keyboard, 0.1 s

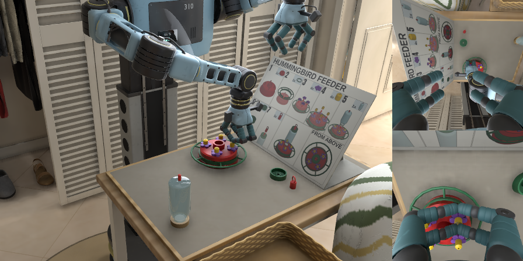R 140 646 1145, 0 100 -1, 54 0 -84, 0, tips 19 -5 108, 19 7 108, -19 5 105, -19 -5 105. L 257 332 1109, 0 100 0, -83 0 -55, 45, tips 19 31 115, 19 -31 115, -19 -31 115, -19 31 115. Base. Camera 711, 1 46 89, 100 -1 0

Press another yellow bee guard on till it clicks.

R> f2 middle 0 1 0
